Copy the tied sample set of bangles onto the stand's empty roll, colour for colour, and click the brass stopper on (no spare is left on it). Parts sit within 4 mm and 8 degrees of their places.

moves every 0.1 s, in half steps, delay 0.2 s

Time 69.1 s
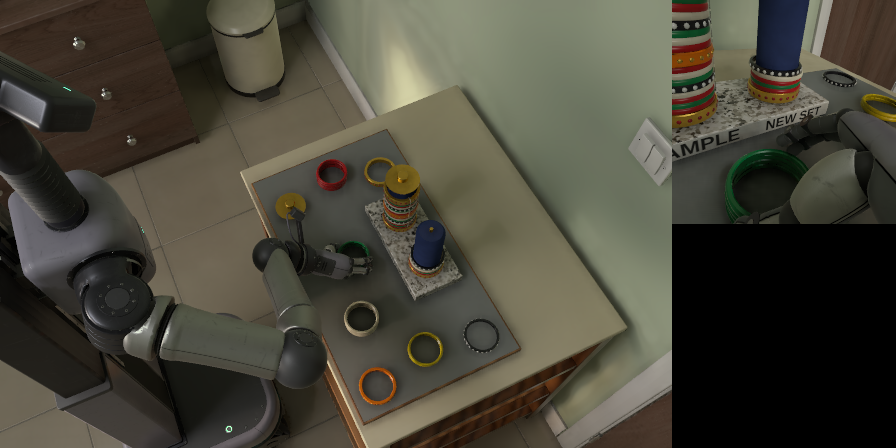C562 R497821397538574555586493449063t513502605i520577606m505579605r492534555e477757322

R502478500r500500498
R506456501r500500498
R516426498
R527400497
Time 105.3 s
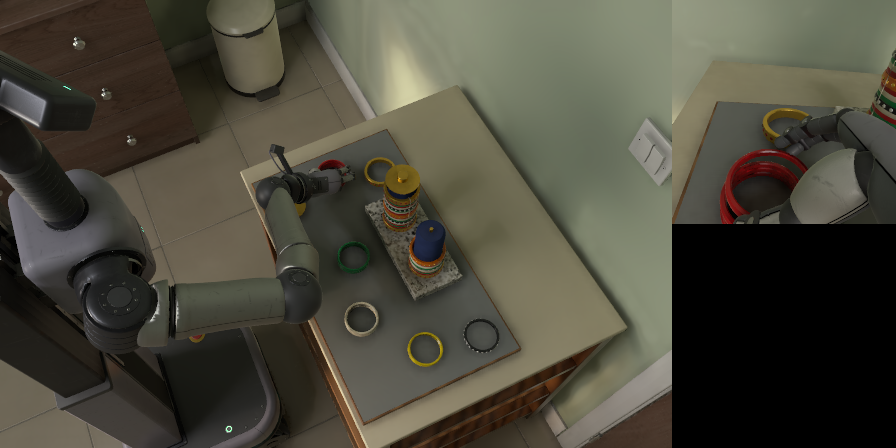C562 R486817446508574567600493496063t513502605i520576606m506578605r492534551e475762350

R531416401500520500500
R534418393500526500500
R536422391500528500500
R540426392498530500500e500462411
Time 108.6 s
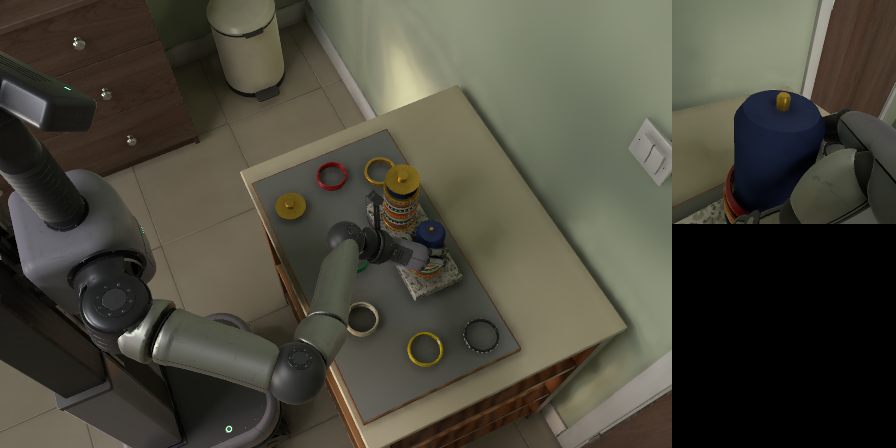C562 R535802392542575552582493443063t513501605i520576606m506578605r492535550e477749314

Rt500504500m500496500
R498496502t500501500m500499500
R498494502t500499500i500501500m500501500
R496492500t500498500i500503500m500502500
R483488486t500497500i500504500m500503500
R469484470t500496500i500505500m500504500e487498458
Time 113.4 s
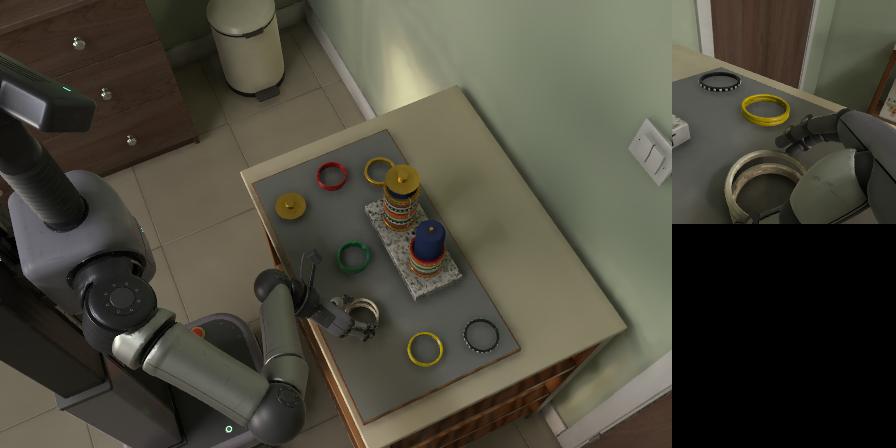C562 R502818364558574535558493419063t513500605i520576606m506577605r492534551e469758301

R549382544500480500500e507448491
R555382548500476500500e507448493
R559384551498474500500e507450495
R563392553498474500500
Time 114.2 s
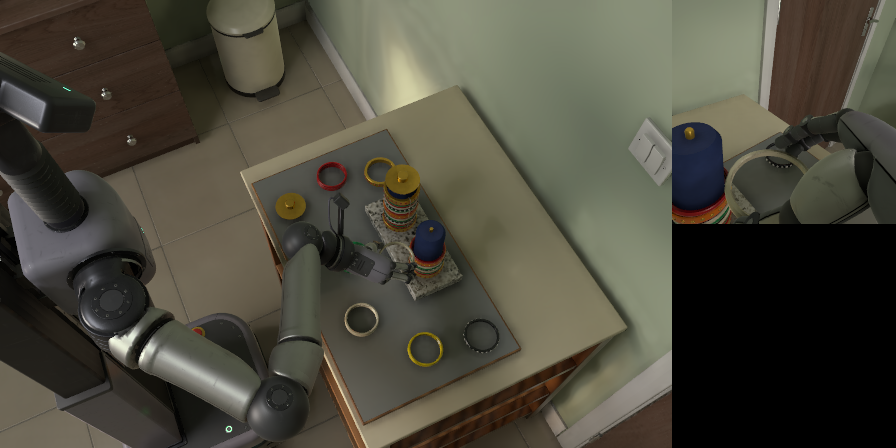C562 R520783379547575547575493434063t513500604i520575606m506577605r492535549e472743300

R562488555500488498500
R555508550500490498500
R544520541e515516542
R527518527
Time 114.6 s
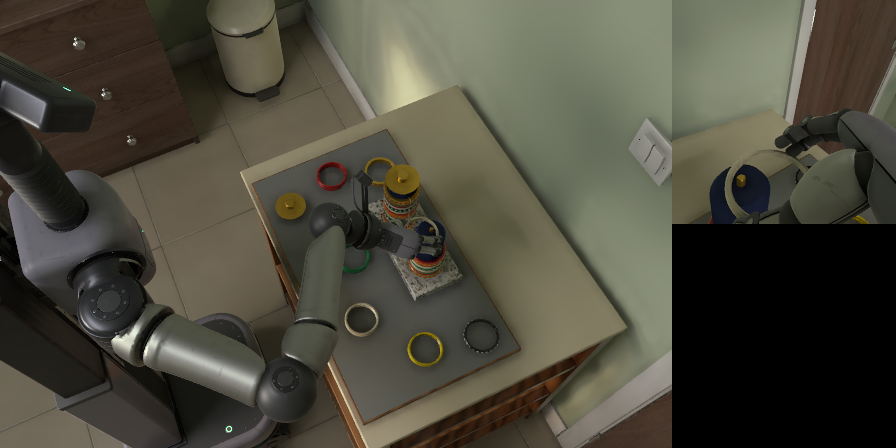C562 R531777388543575551581493441063t513500604i520575606m506577605r492535549e475740306

R513510513
hold
hold
hold
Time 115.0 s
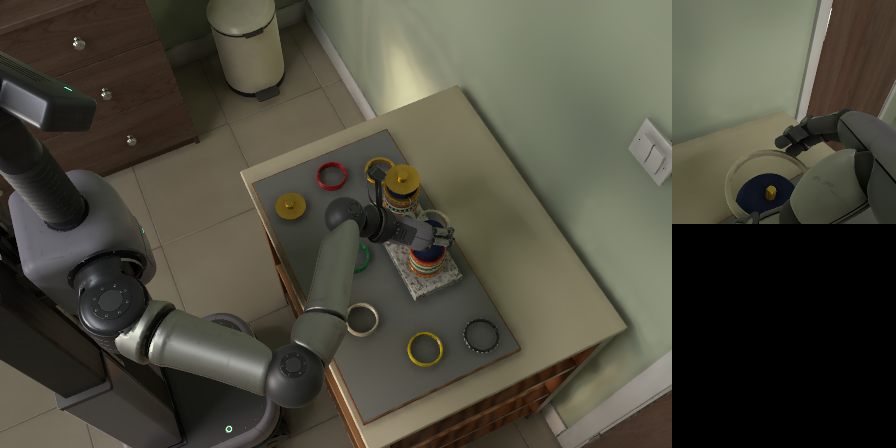C562 R536780392542575552582493443063t513500604i520575606m506577605r492535549e477742311

R498510500
R496522500
R496532500
R498538500
R498558500
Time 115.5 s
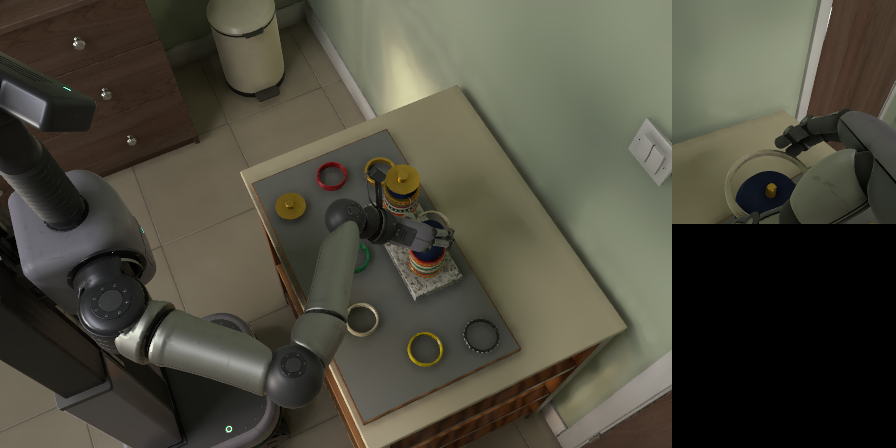C562 R536782392542574552582493443063t513500604i520575606m506577605r492535549e477742311

R498574500
R498580502
R498572502
R496548502
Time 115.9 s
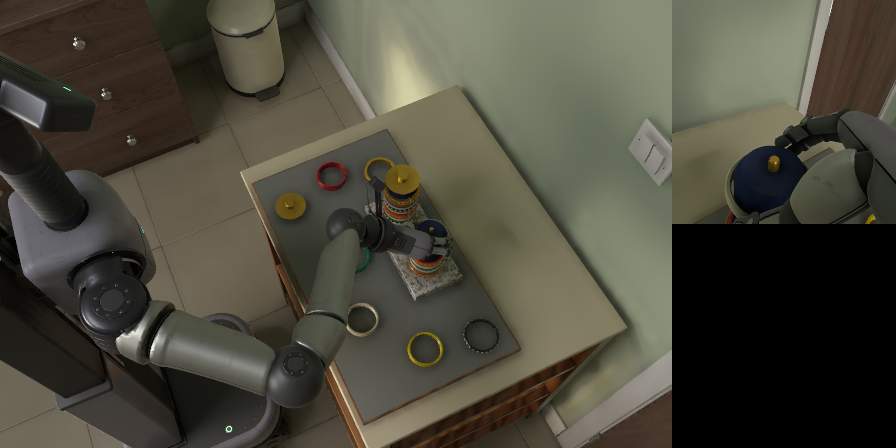C562 R536791392542574552582493443063t513500604i520575606m506577605r492535549e477746312

hold
hold
hold
hold
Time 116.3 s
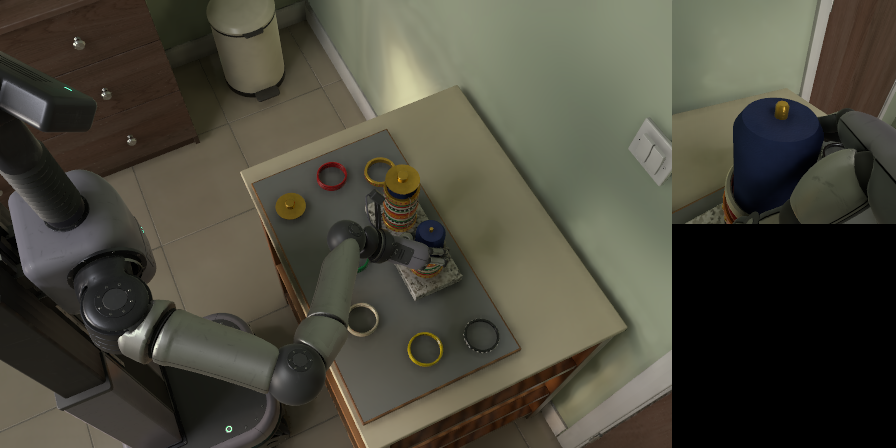C562 R535800392542574552582493443063t513500604i520575606m506577605r492535549e477749314

Rt499503500m500497500
R500496502t499500500m500499500
R500494502t500498500i500502500m500502500
R496492500t500497500i500503500m500503500
R485488490t501496500i500505500m500504500
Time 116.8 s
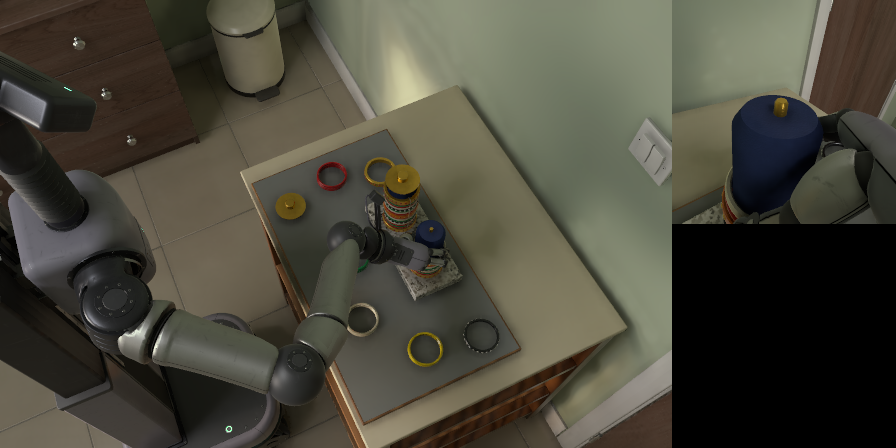C562 R535801392542574552582493443064t513500604i520575606m506577605r492535549e477749314

R472486479t500493500i500509500m500508500r500500502e489500469
R455486469t500495500i500508500r500499504
R441490467500498500500r500499504
R428500474r500499504
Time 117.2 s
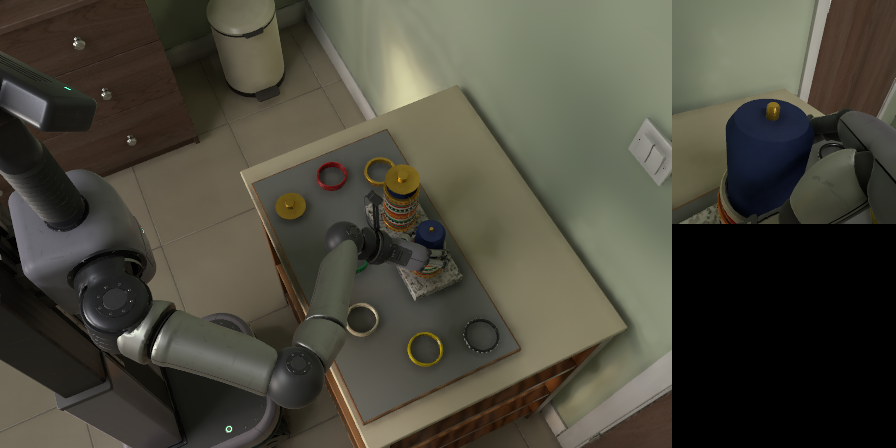C562 R534799390543574552582493443074t513495604i520581606m506582605r492535550e476749312

R419510483500496502500
R404524493500494502500
R393536500500492500500i500501500r500500501
R388546512500492500500e494536503
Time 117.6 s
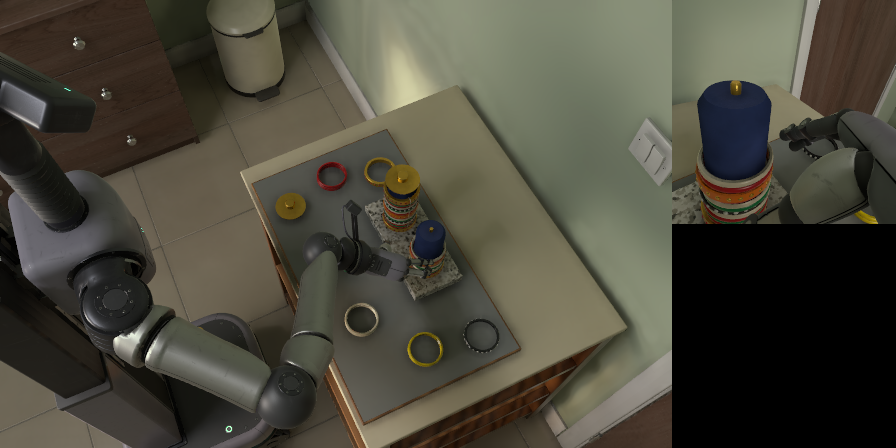C562 R523799385542574552582493444081t513492604i520586605m506586605r492534554e474749305

R395552523500492500500
R408560532
R423564538500496500500
R447558538
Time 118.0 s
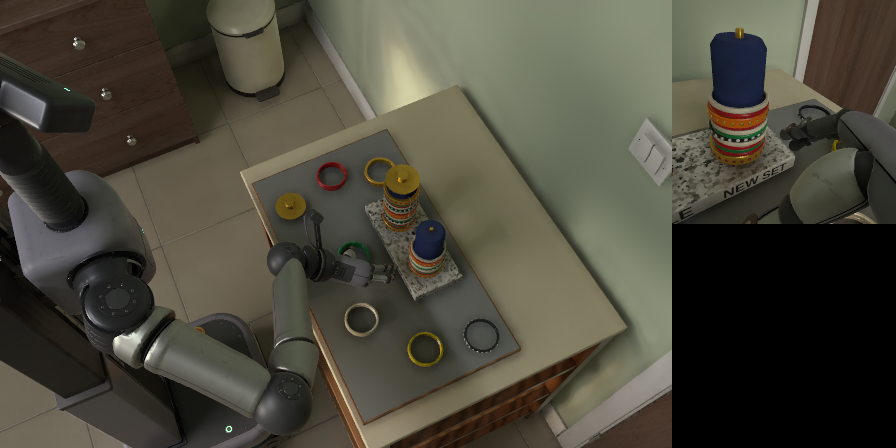C562 R505806386539575554585493448081t513492604i520587605m506586605r492534555e472753305

R472548533
R487530523
hold
hold
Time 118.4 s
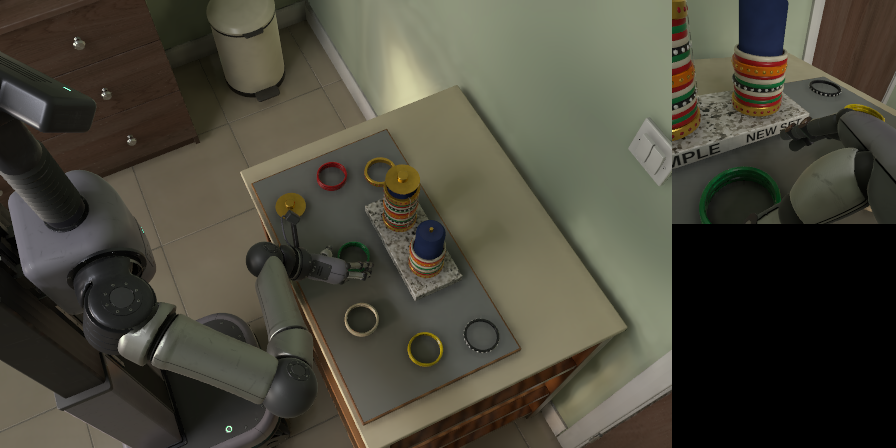C562 R495816392538574555586493449081t513492604i520587605m506586605r492534555e473761313

R500500502
hold
hold
R505508509
R508518515
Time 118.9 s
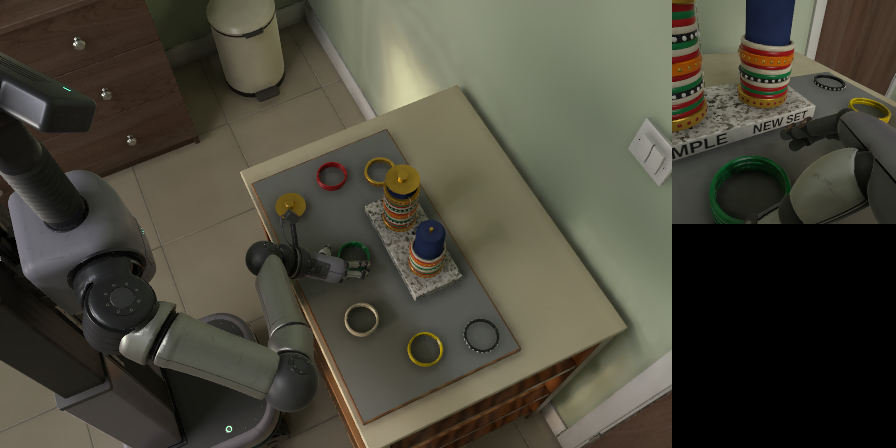C562 R495818394538575555586493449081t513492604i520587605m506586605r492534555e474762314

R514526520500498500500
R514526520
R510518515
hold
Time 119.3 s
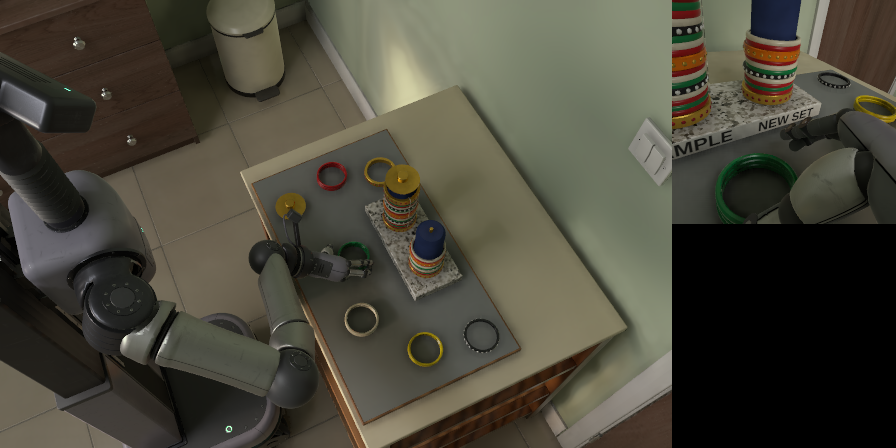C562 R496820396538575555586493449081t513492604i520587605m506586605r492534555e474763316

hold
hold
Rt500506500i500496500m500496500
Ri500489500m500490500
Rt500506500m500495500
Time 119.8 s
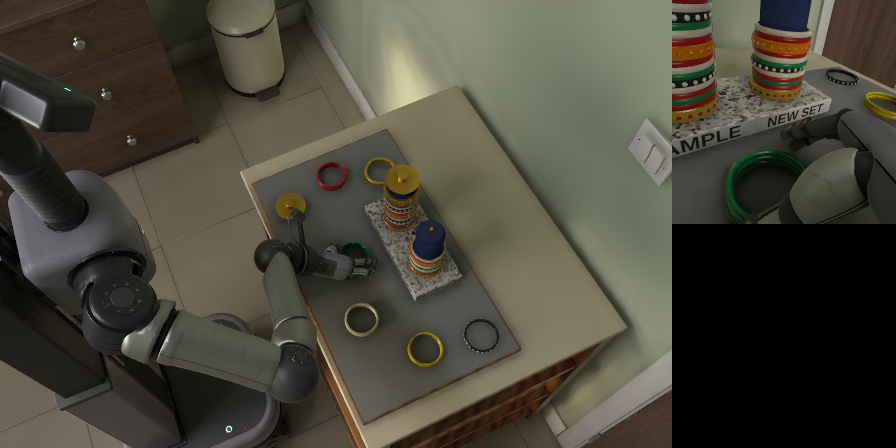C562 R498823397538574555586493450081t513492604i520587605m506586605r492534555e474764318

Rt500505500i500496500m500495500
hold
Rt500508501i500498500m500496500r500500498
Rt500502500i500499500m500499500r499500500
Rt500506500i500497500m500497500r500500499
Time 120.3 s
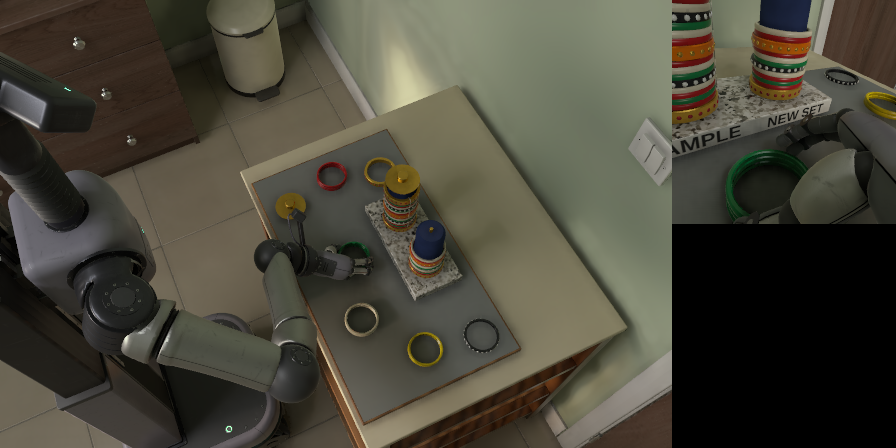C562 R498823397538574555586493450065t513500604i520578606m506579605r492534555e474764318

Rr500500498
Ri500498500m500495500
R498494502t499505500i500498500r500500498
R500476500r500500498e499496492
R506454499t499504500m500496500
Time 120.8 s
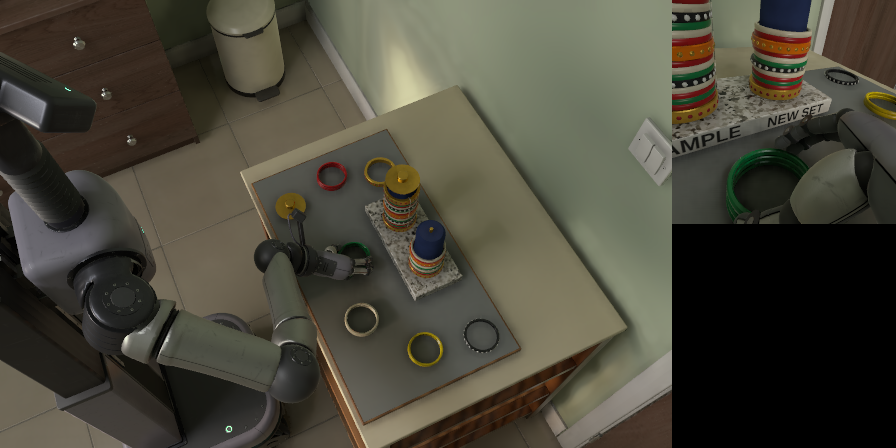C562 R498823397538574555586493450061t513503604i520574606m506579605r492534553e474764318

R517424496500502500500t500503500r500501499
R529398495i500501500
R539382494500504500500t500502500m500497500r500500501
R545374493500504500500e507440473
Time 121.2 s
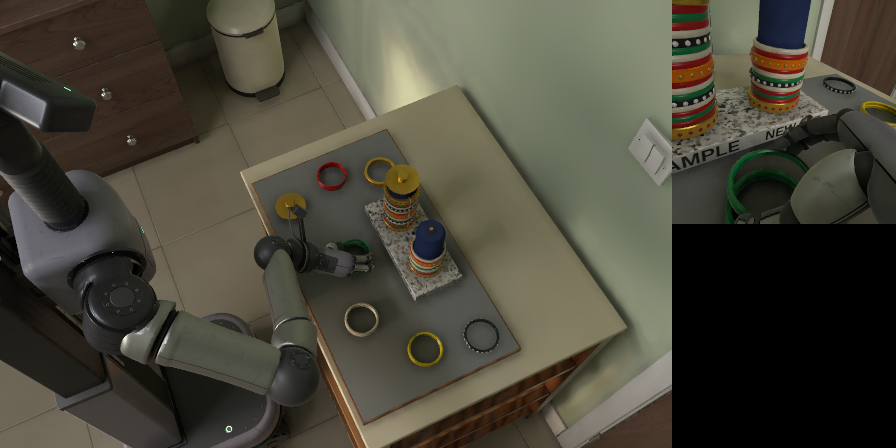C562 R499816397538574555586494449061t513502604i520573605m506579605r492534551e474761316

R551374492500506498500e505444474
R557380490500506498500r500500501e502448478
R563392493500506498500r500500501
R569408494500506500500i500501500
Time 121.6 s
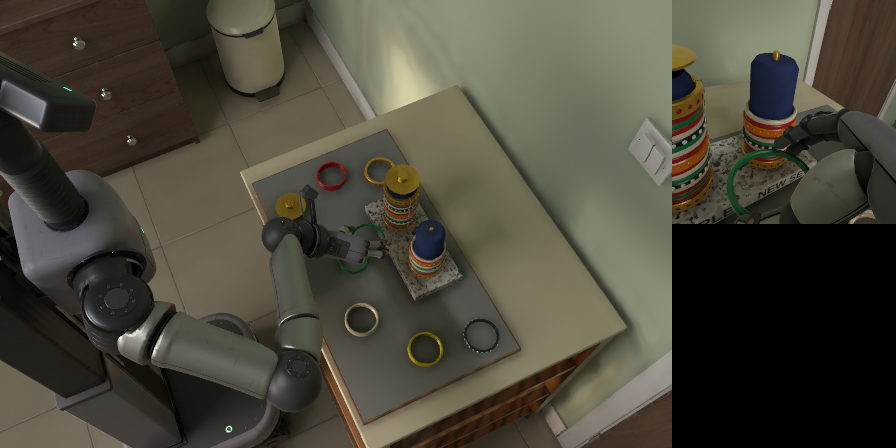C562 R506796396539574554585494447062t513502604i520574606m506579605r492534552e476751312

R571428496r500500501
R575450496500504500500
R575474496
R577494494
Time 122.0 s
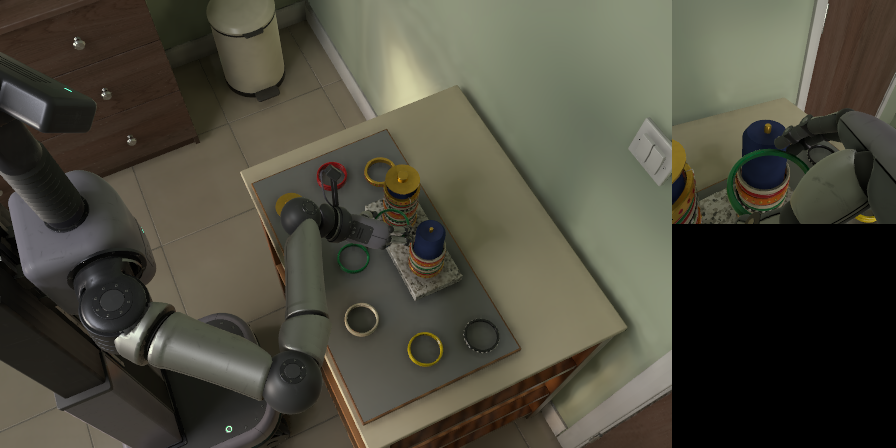C562 R518780394541574553583493445062t513502604i520575606m506579605r492534553e476743310

R569510494500502498500
R557520492
R535518494
hold
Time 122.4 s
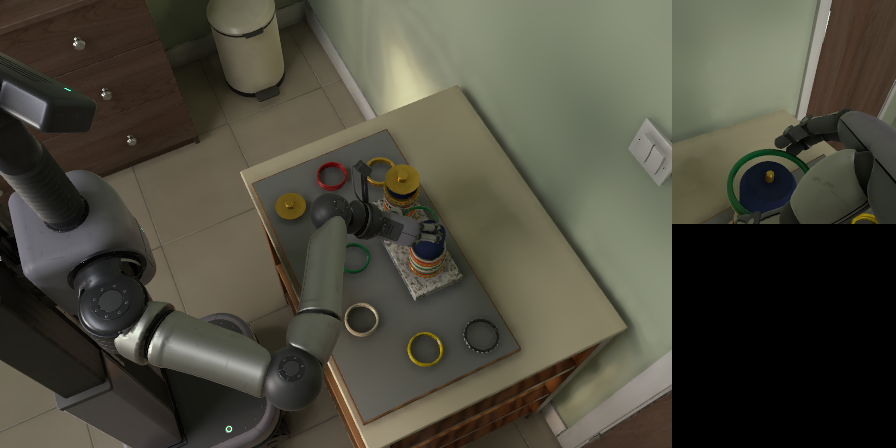C562 R531778393542574552582493444062t513502604i520575606m506579605r492534553e477742310

hold
hold
hold
R496510504e500510502
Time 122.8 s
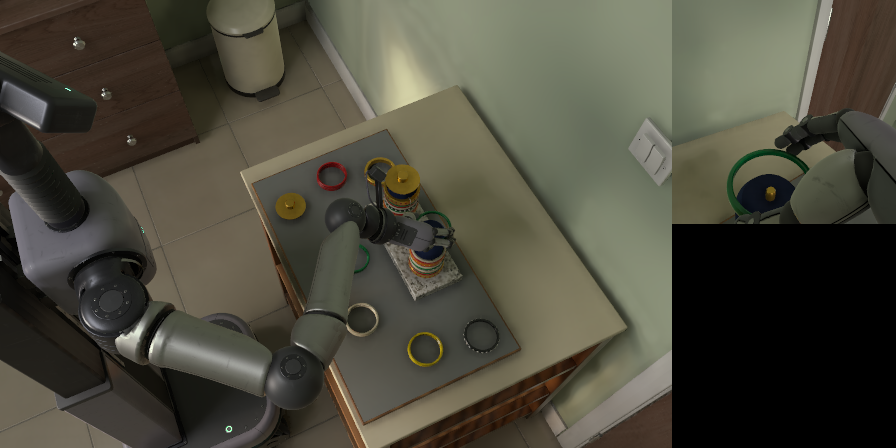C562 R536780392542574552582493443062t513502604i520575606m506579605r492534553e477742311

R494520503e500518504
R494530503
R496536502
R498552502
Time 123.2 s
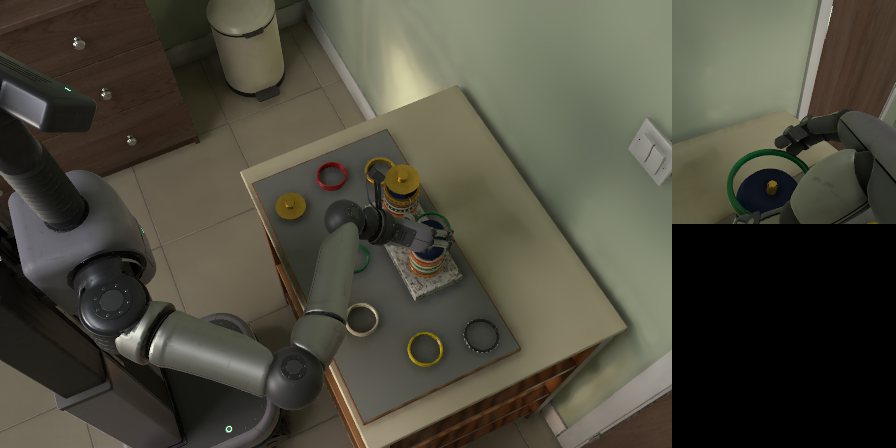C562 R535782392542574552582493443062t513502604i520575606m506579605r492534553e477744311

R498568502
R498574502
R498566502
R496544502
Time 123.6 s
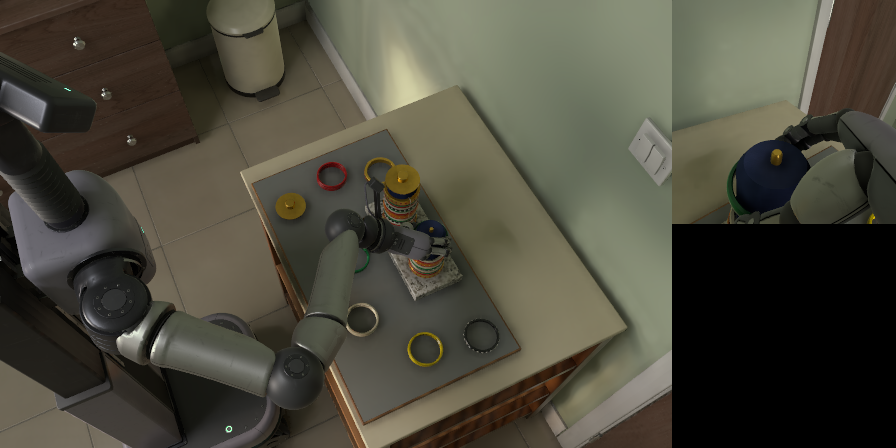C562 R535792392543574552582493443062t513502604i520575606m506579605r492534553e477747312

hold
R498506500
hold
hold
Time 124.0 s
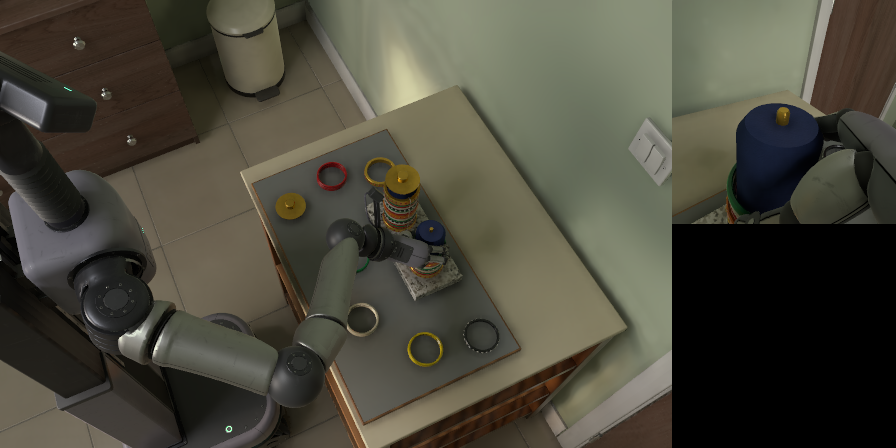C562 R535799393543574552582493443062t513502604i520575606m506579605r492534553e477750313

hold
R498496502t500501500m500499500
Rt500501500m500499500
R498494502t500498500i500502500m500502500
R496494500t500497500i500503500m500503500
R489488487t500496500i500505500m500504500
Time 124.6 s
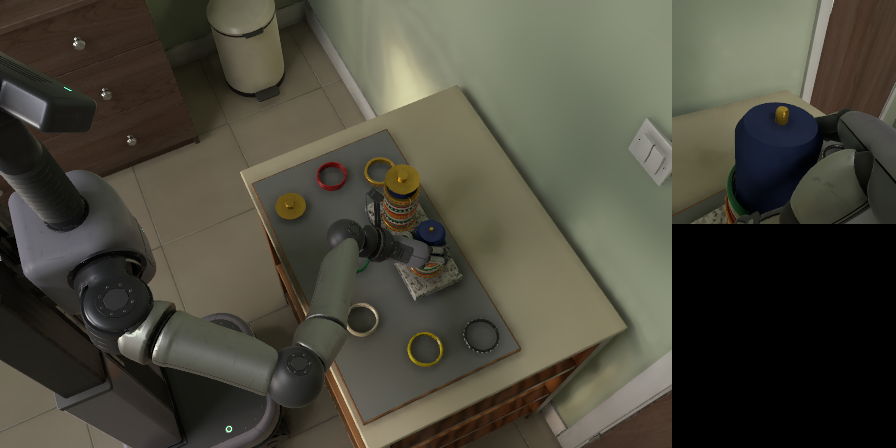C562 R535799392543574552582493443063t513502604i520575606m506579605r492534553e477750313

R483484472t500492500i500508500m500508500
R485480454498500502500t500492500i500509500m500506500r500500501
R492480443493498505500t500495500m500503500r500500502
R509482437487496509500e481482452
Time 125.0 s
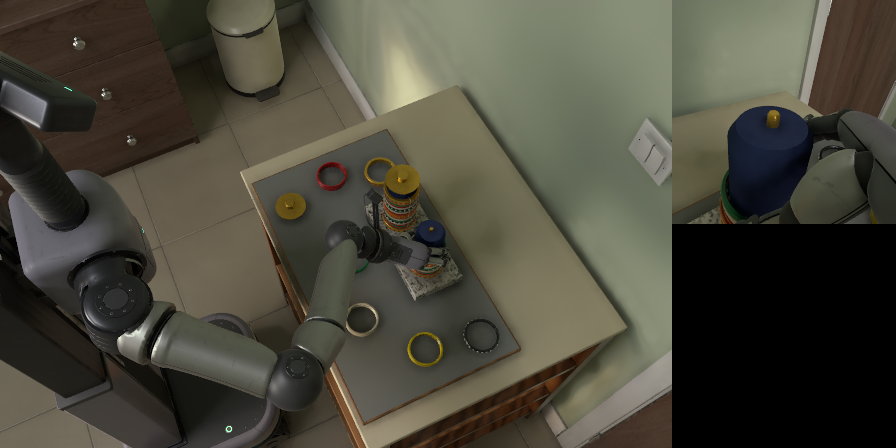C562 R534797390543574552582493443072t513497604i520580606m506583605r492534553e476749311

R523488434478496514500e484484462
R538494434472494517500
R547498437468492521500
R553504443465492522500
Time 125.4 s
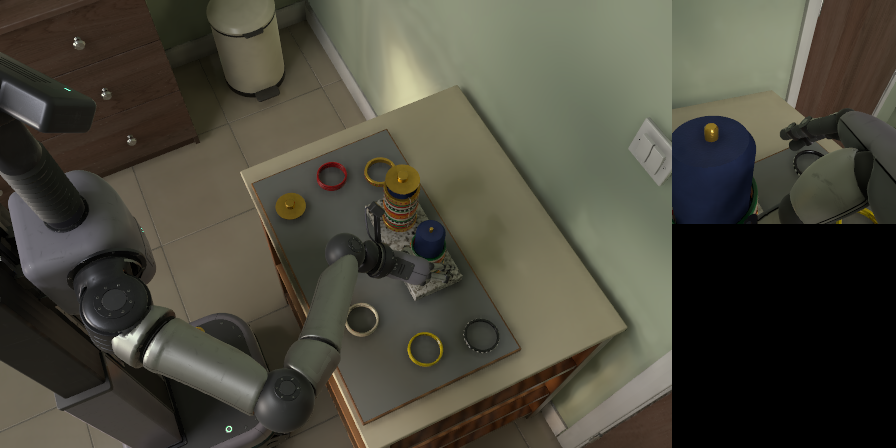C562 R535795380538579548583493445081t513492604i520587605m506587605r492534555e473746303

R554510448463492524500
R553518454463492524500
R553524458463490524500
R553530460463492524500
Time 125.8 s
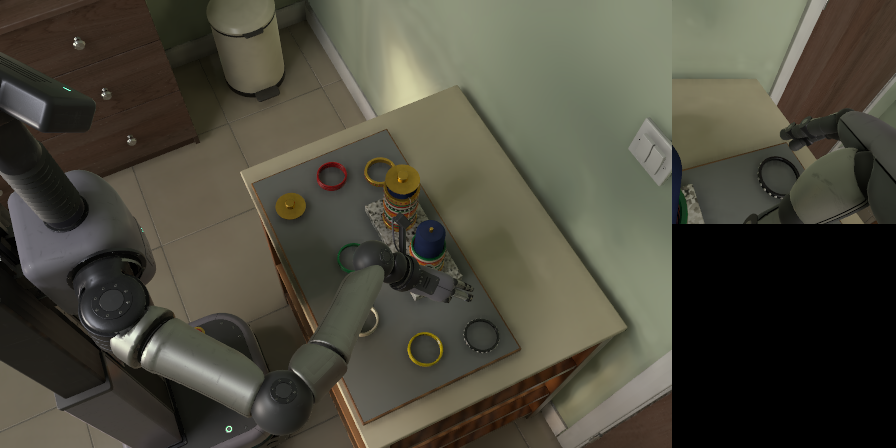C562 R543796369526591533586493450081t513492604i520587605m506587605r492534555e473743303

R555536462463492524500
R556544464463492522500
R556552466466492520500
R547560473474492515500
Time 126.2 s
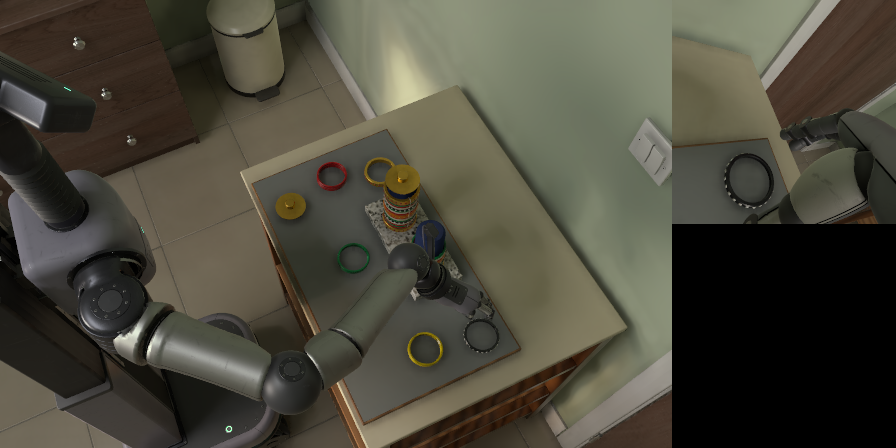C562 R552802361511599513590496456081t513492604i520587605m506587605r492534555e477742310

R534562482481494512500
R519564488
R509556493
R502538496
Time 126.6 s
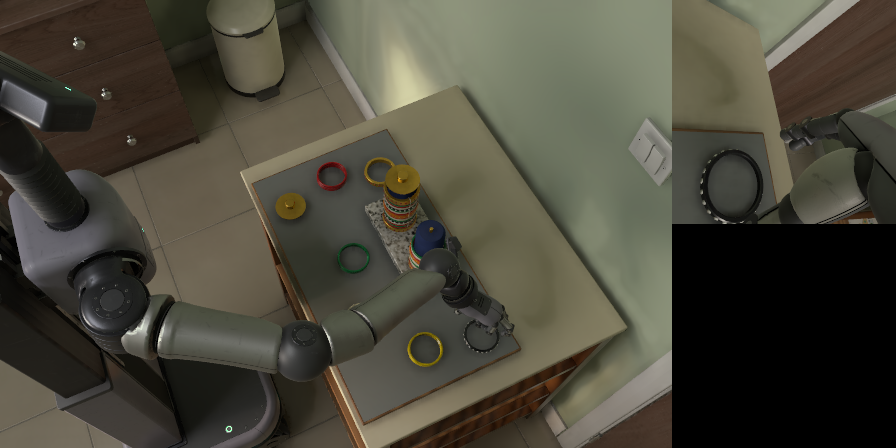C562 R560812356500600497592499460081t513492604i520587605m506587605r492534555e480746323

hold
hold
hold
hold
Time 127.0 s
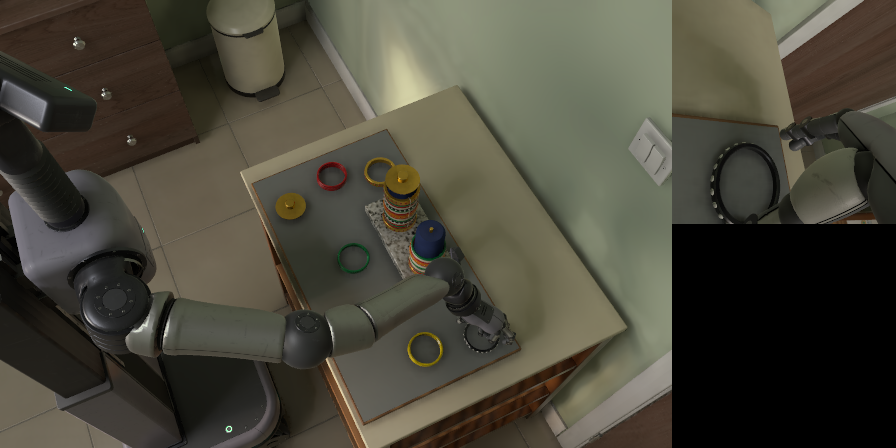C562 R562820355498600495592499461081t513492604i520587605m506587605r492534555e480750328

hold
Ri499501500m499501500r500499504
Rt500499500i498502500r499501522
Rt500498499i498502499m498502500r498523543
Ri498502499m498502500r498546542
Rm499502500r499554525
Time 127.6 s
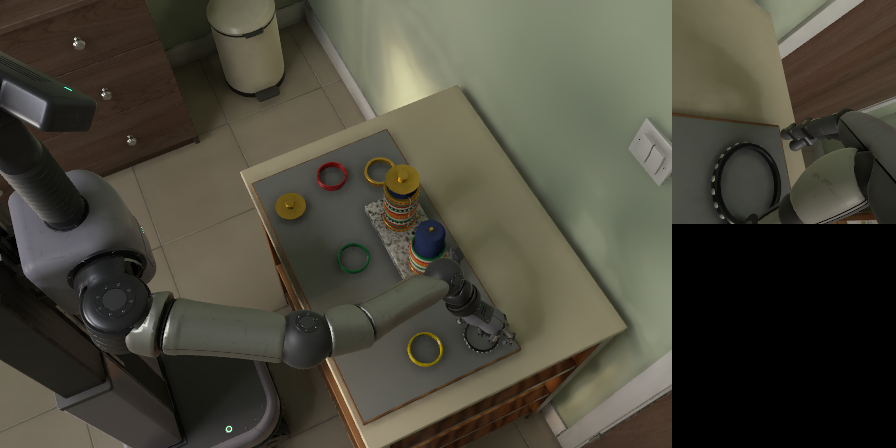C562 R562820355499600495592499461081t513492604i519587605m505587605r491532561e479750328

Rr500535507
Rm500501500r500519499
hold
R498504500t500502501i500497501m500497500r500501499
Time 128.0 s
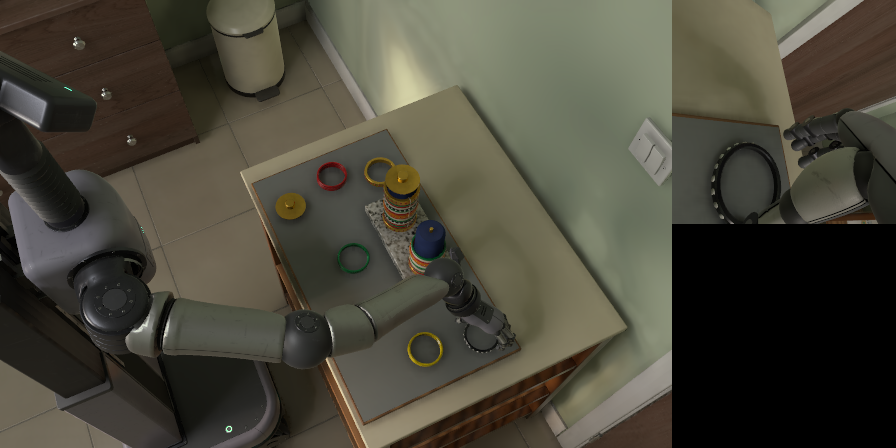C562 R562820355499600495592499461081t513490603i518589604m504589605r490583603e479750328

R498516500t500502501
R498528498
R498534498
R498528498
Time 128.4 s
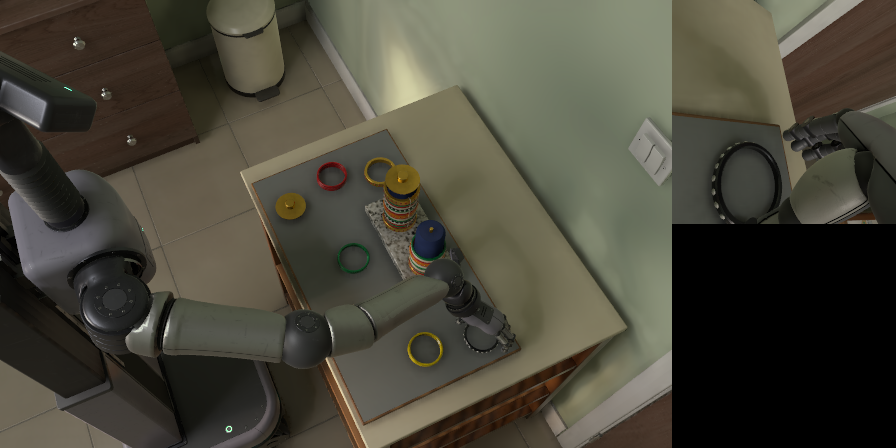C562 R562821355499600495592499461081t513491604i518587605m504587605r490587602e479751328

R498516500500500498500
hold
hold
hold
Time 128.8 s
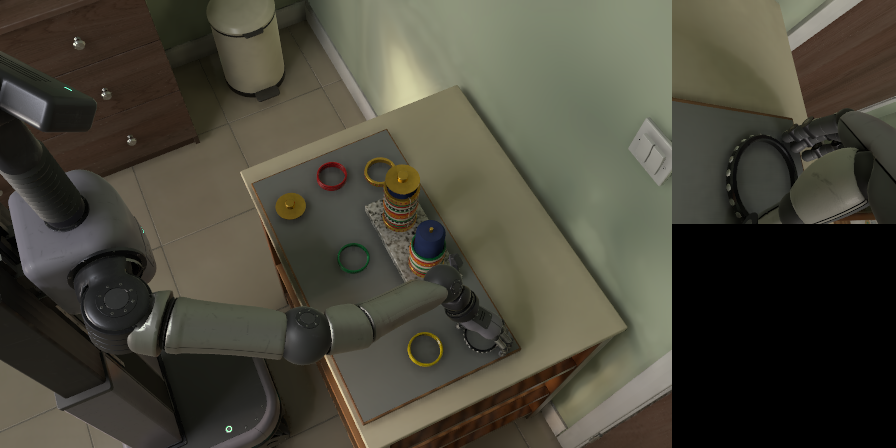C562 R562826354499600495592499461081t513492604i517586605m504586605r490587602e479754331

Rt500504500i500494500m500496500r500496500
R498500502t500512500i500488500m500488500r500488500
Rt500508501i500495501m500499500r500493500
Rt500507501i500498500m500497500r500494500
Rt500510501i500496500m500497500r500495500
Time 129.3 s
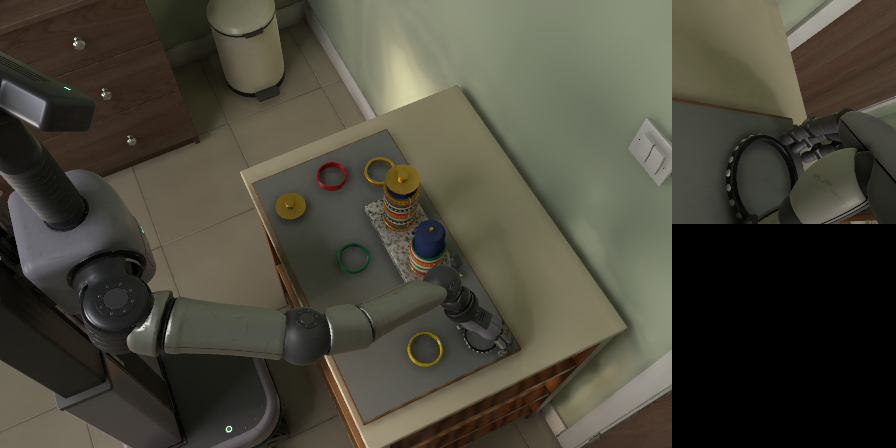C562 R562826354499600495592498461075t513494604i517580605m504584605r490582602e479754330

R500500500i500495500r500497500
R500496500r500497500
R500478500t501509501m500498500
R500456502i500495500r500498500e502482478
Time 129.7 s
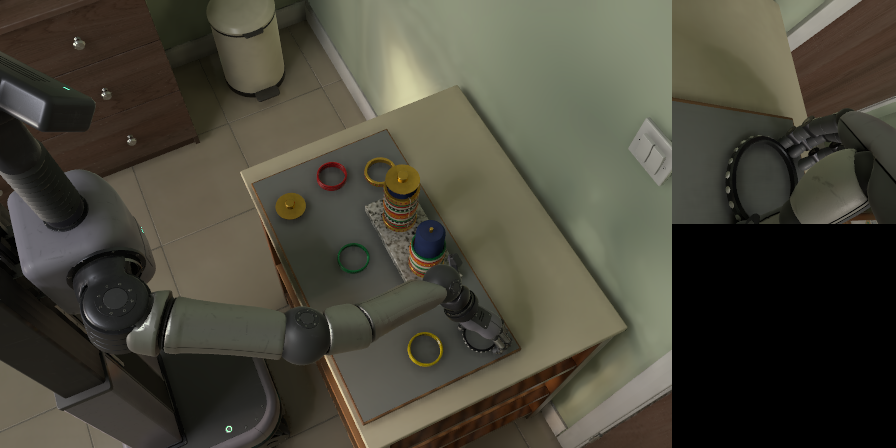C562 R561826354499600495592499461067t512498604i517577605m504579605r490575602e479754330

R497426508m500498500
R492406513500496500500i500494500
R485394527500494500500
R475394540500492500500
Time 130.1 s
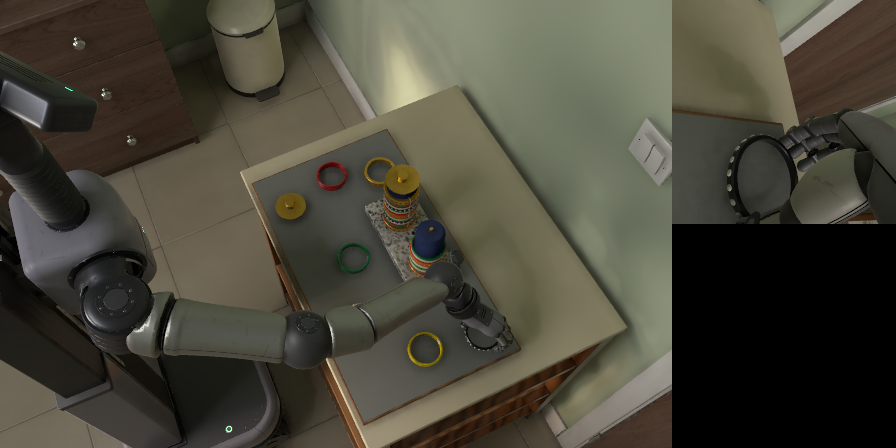C562 R562820354499600495592499461065t512500605i518578605m504578605r490573602e479751328

R464392556500488500500
R453392565500486500500
R446392572500484502500
R443396574500484502500e498458496
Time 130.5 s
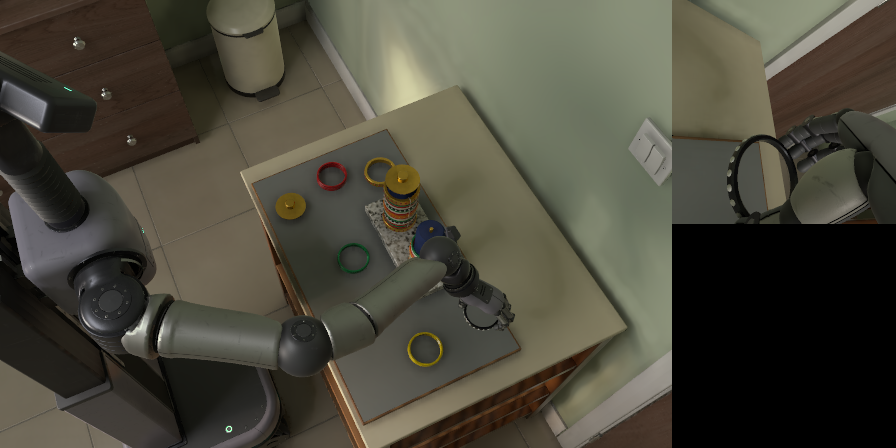C562 R559803360500600495594498465065t512500605i518578605m504578605r490573602e480742323

R445408574500486502500e499466506
R448422573500488500500
R448442571500490500500
R450458569500492500500
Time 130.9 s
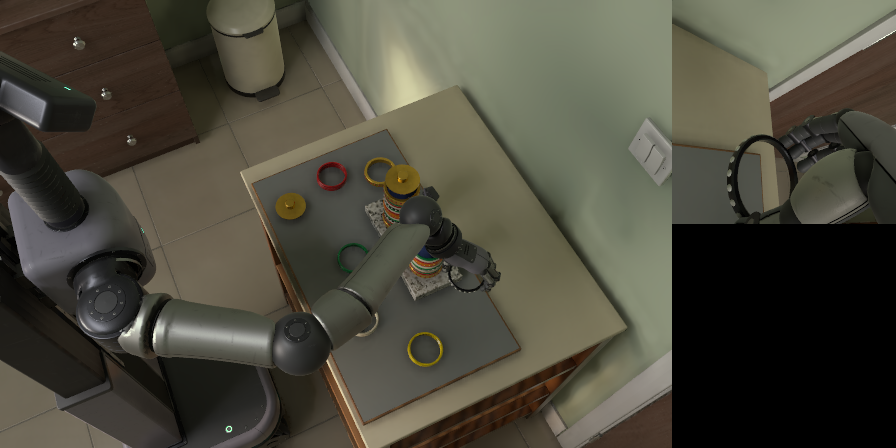C562 R550785372500600495596499473065t512500605i518578605m504578605r490573602e480734321

R453478565500492500500
R455494563
R460510556500496500500
R464520548
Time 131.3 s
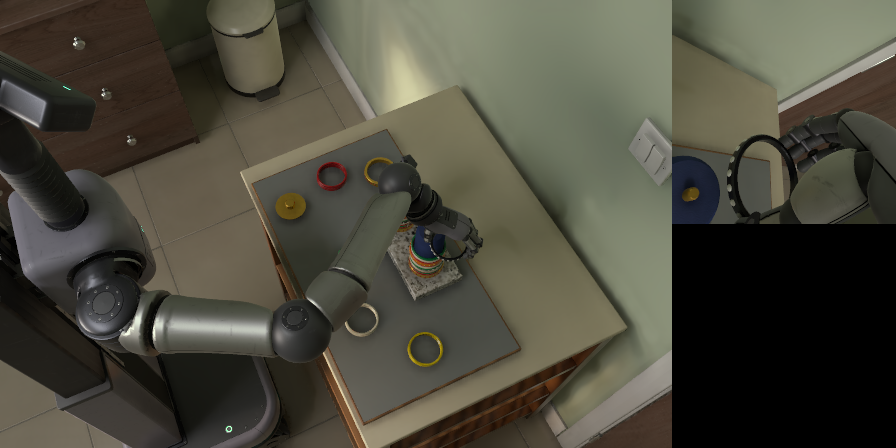C562 R542777384500600495598499479065t512500605i518578605m504578605r490573602e480730325

R477518530
R486510515
hold
hold
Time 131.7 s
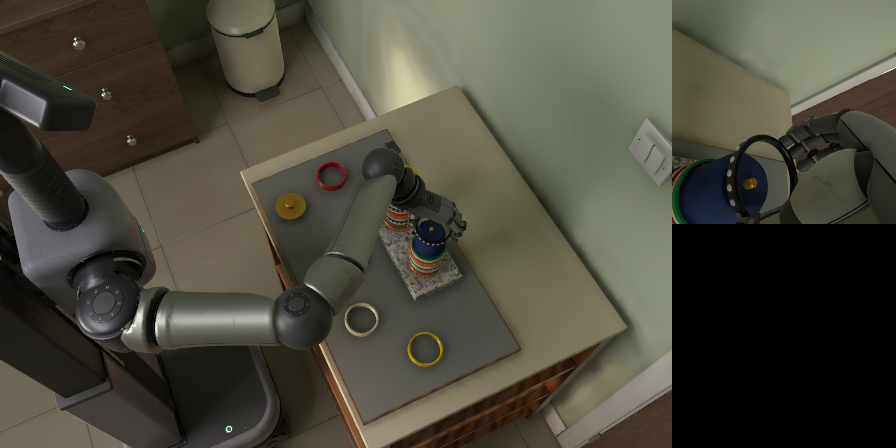C562 R536780392500600495598499480065t512500605i518578605m504578605r490573602e481731330

hold
R498508502
R496518502
R496528502
